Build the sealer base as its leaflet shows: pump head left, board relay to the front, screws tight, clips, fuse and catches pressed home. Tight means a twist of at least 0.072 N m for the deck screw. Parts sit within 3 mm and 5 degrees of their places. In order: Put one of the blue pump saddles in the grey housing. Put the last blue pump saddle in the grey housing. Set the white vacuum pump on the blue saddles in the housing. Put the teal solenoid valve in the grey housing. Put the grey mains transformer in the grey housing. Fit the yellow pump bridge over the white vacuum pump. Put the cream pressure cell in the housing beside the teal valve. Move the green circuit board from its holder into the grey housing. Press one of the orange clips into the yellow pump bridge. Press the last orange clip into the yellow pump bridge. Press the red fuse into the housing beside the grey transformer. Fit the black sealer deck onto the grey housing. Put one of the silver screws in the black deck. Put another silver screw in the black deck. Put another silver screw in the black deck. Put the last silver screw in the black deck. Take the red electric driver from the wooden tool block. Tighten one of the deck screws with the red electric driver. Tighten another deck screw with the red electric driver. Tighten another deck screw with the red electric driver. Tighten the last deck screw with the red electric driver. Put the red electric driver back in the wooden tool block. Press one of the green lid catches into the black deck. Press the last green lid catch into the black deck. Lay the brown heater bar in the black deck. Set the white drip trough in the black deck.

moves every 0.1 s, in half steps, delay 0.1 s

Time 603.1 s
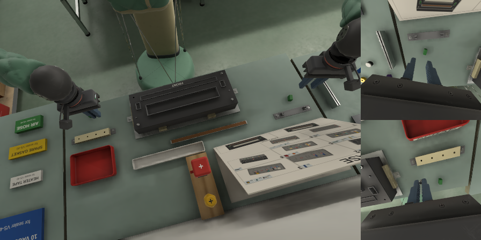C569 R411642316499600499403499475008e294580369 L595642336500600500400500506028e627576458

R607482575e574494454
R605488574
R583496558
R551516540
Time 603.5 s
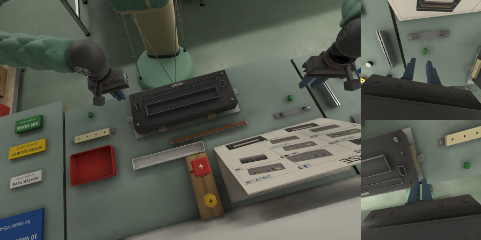C569 R431639330500600499403500475008e308578360 L595641336500600500400500506028e627576458

R523520519
R504510506
hold
hold
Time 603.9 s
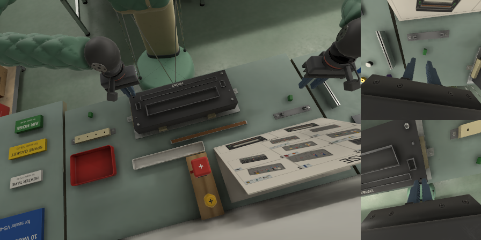C569 R438643335500600500403500475008e314580357 L594641336500600500400500507028e627576458

hold
R499502502
R498508499
hold
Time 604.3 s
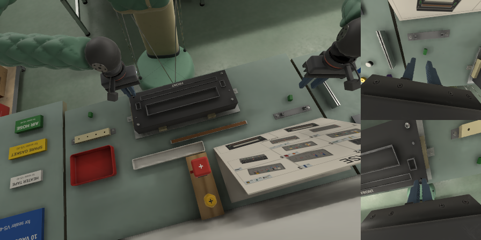C569 R439643335500600500403500475008e314580357 L595641336500600500400500506028e627576458

R497502501
R499498504
hold
hold
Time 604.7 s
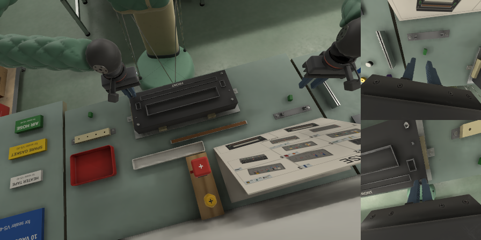C569 R439644335500600500403500475008e314581357 L595641336500600500400500506028e627576458

hold
R497500501
hold
R497504501
R497506501
R497508501
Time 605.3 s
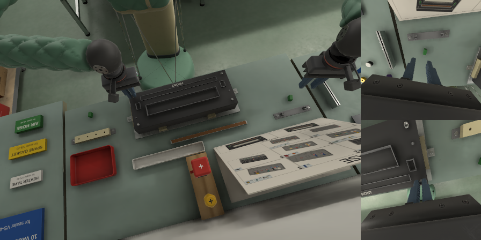C569 R439645335500600500403500475008e314581357 L595641336500600500400500506028e627576458

R497506501
R497502501500500500500
hold
hold
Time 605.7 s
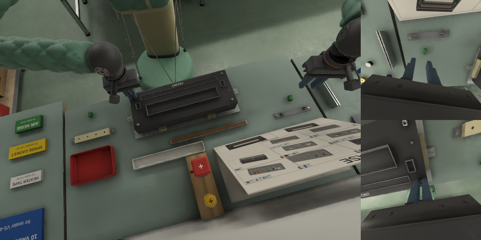C569 R438647335500600500403500475008e314582357 L595641336500600500400500506028e627576458

R497498501500500500532
hold
hold
hold
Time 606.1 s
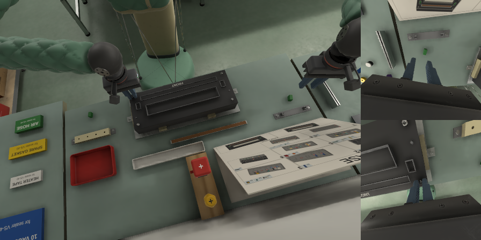C569 R438647335500600501403500475021e314583357 L595641336500600500400500506028e627576458

hold
hold
hold
R507474492
R521452476
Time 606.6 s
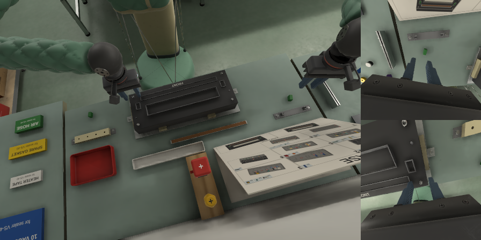C569 R438647334500600501403500475040e314582357 L595641336500600500400500506028e627576458

R548440449500498500500
R570438425e584472467
R585436412500496500500e605470464
R584440409e612476466
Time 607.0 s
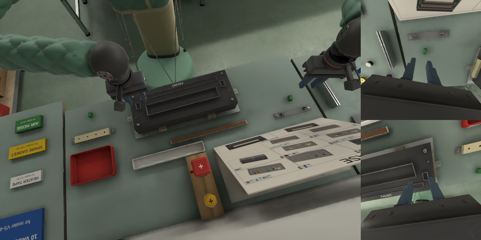C569 R450634322500600501403500474040e325577352 L595641336500600500400500506028e627576458

R584442409498498499500e615478471
R581440410498496499500
R583440411
R585440407496496499500
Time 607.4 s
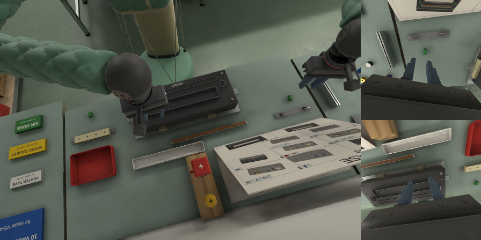C569 R468622302500600501404500471040e346571347 L595641336500600500400500506028e627577458

R585442407
R585442407498498499500
R584442409498498499500
R580444414
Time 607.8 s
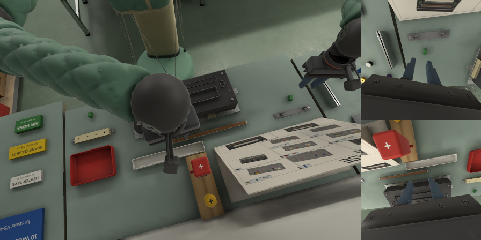C569 R487611282500600502405500470040e374565345 L595641336500600500400500506028e627577458

R564454430496498499500
R546466449
R520480475
R503490492
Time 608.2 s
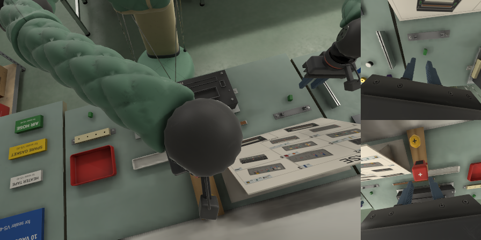C569 R500602268500600501405501469040e400562349 L595641336500600500400500506028e627577458

hold
hold
R498524495499506502520
R498550487499512502500
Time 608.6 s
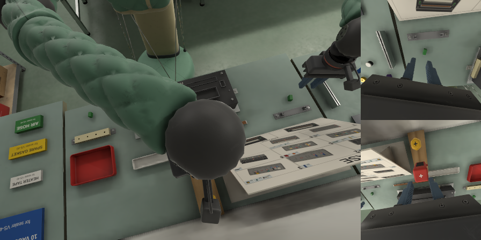C569 R500602267500600500405500469040e402561349 L594641336500600500400500506028e627576458

R500574489500510500500
R497582497
R495578502498502499500
R494564504
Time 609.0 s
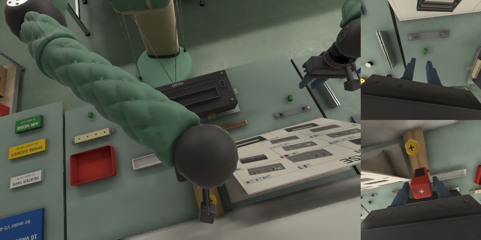C569 R501619265500600500403500474060e404569348 L595642336500600500400500506028e627576458

R496532505
hold
R499496504
hold
